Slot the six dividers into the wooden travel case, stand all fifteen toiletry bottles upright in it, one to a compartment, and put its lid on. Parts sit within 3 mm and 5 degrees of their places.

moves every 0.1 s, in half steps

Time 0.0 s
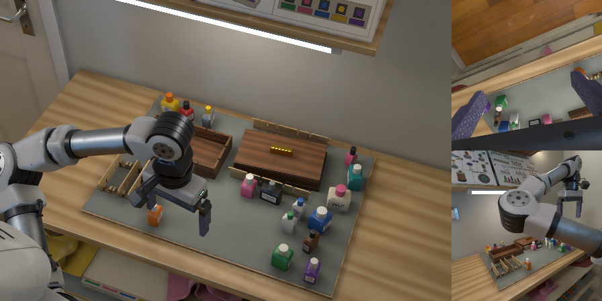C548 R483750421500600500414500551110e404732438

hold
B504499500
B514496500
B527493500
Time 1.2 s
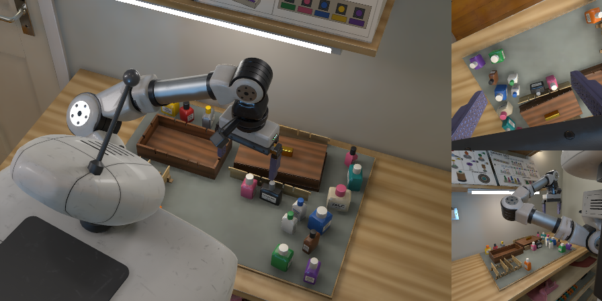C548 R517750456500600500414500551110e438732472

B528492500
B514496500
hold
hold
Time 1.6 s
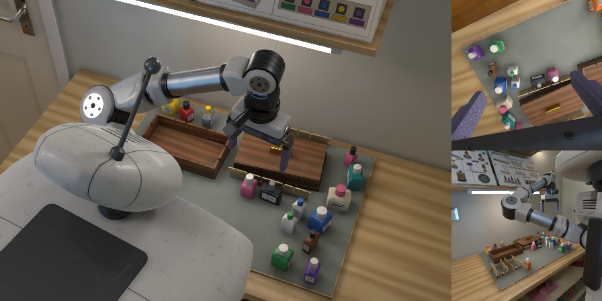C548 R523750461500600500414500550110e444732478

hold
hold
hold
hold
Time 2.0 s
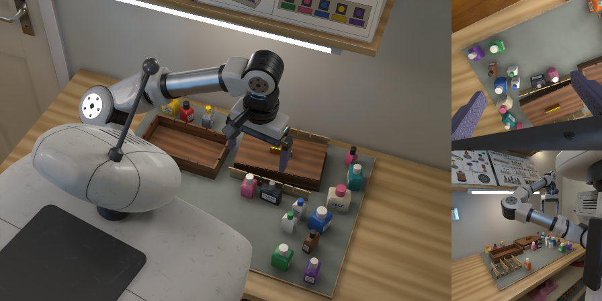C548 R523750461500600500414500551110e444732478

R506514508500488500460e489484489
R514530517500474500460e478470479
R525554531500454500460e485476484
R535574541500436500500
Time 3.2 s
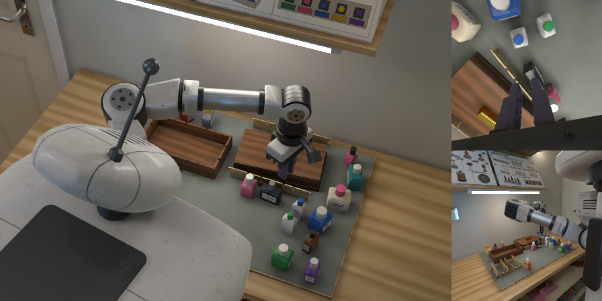C548 R543794487500600499431499428014e453735482

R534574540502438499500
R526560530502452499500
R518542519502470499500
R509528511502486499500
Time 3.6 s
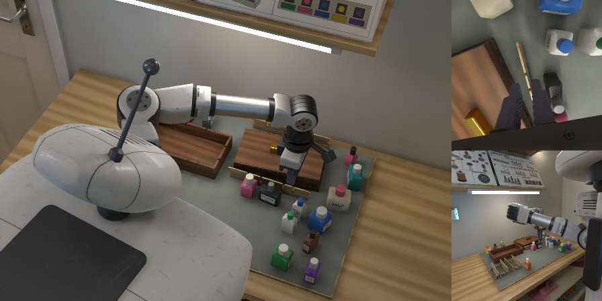C548 R548808494500600500462500408014e459739485

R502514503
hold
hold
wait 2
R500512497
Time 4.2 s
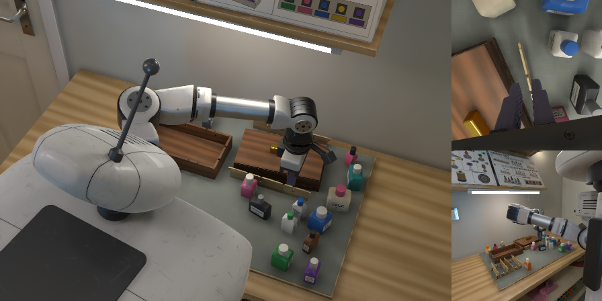C548 R549810494500600500463500407014e459740485

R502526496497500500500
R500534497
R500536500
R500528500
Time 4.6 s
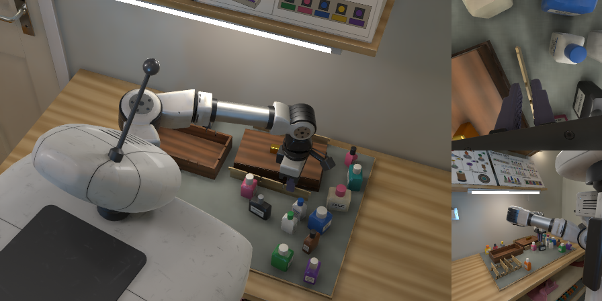C548 R549816494500600499463499407014e460743486

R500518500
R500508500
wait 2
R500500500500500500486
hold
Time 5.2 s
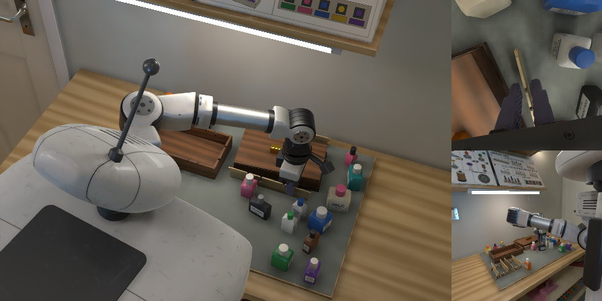C548 R549819494500600499463499407014e460745486

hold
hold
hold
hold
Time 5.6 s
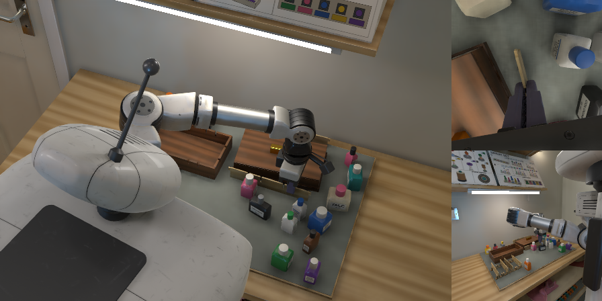C548 R549819494500600499463499407002e460745486

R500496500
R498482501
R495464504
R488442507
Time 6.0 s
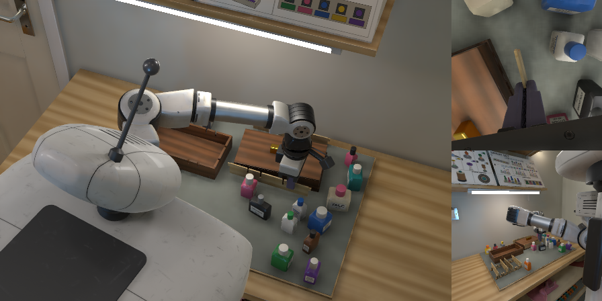C548 R548813494500600499463499407002e459743486

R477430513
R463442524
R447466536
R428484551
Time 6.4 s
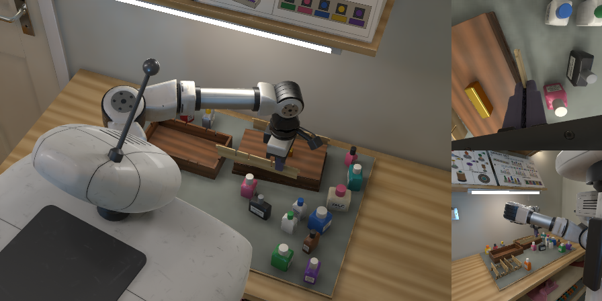C548 R541803499500600499463499407002e452738482

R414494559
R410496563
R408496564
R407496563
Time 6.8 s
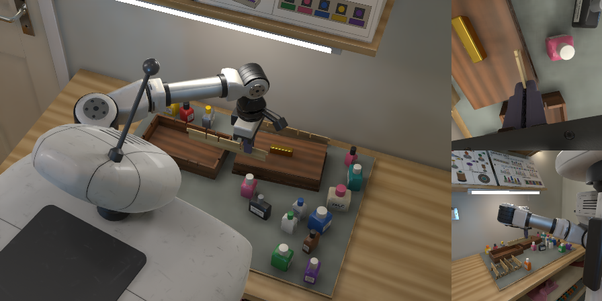C548 R519802514501600499463499407002e438739478

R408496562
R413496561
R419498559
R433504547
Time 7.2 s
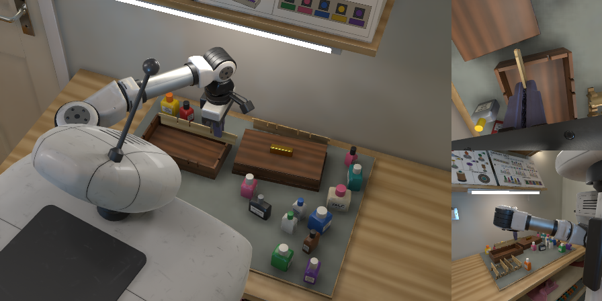C548 R500801527501600499463499407002e428741473

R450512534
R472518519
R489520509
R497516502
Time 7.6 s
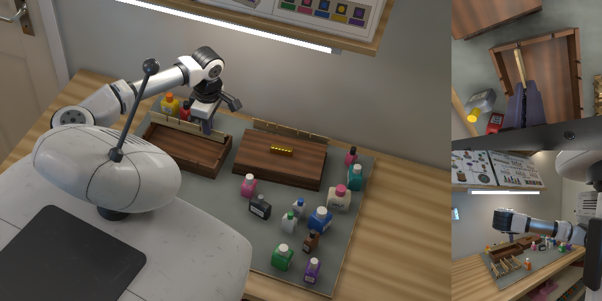C548 R495805530500600499463499407002e426743472

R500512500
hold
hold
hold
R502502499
